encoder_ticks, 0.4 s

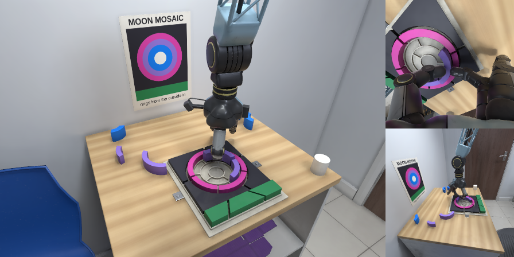R joints 3 42 1 115 0 21 27, 650 -23 46, 2 1 -100, 87 -50 1, 8, tips 0 -20 159, 30 109 169, 0 11 160, -30 110 169. Torso joints 531. Base. Camera 161 209 470, 80 -25 -55, -30 -95 -1
2084,2528,2057,3359,2049,2291,2356,8,0,-20,159,30,109,169,0,11,160,-30,110,169,531,0,0,2048

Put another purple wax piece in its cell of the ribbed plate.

2084,2532,2057,3359,2049,2288,2356,0,0,-16,156,30,113,166,0,5,157,-30,113,166,531,0,0,2048
